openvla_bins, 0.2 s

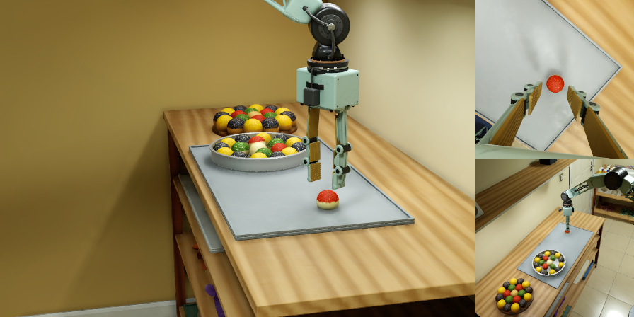R 201 35 1799, 2 96 29, 65 21 -73, 63. Base. Camera 630, -2 -96 -28

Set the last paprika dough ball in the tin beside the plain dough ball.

128 128 128 128 126 129 92 128 128 128
